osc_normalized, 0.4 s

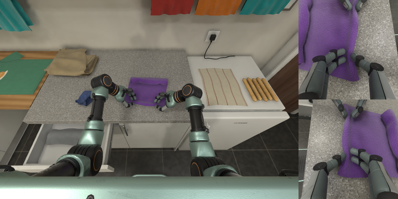R 536 -47 170, 23 62 -75, 97 -6 24, 10, tips 0 -14 145, 12 13 147, -12 15 146. L 555 97 170, 15 -50 -85, -98 7 -21, 11, tips 0 14 145, 12 -15 146, -12 -13 146. Base. Head 0 56. Camera 123 0 829, 56 0 -83, 0 -100 0

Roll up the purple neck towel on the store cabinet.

[0.028, -0.001, 0.008, -0.011, -0.007, -0.001, 1.00, 0.000, 0.041, 0.000, 0.000, -0.036, 0.001, 0.000, -0.029, -0.003, 0.029, -0.003, 0.003, -0.001, -0.042, 0.002, 1.00, 0.000, -0.028, -0.001, 0.000, 0.029, 0.000, 0.000, 0.030, -0.002, 0.000, 0.000, 0.000, 0.000, 0.000]
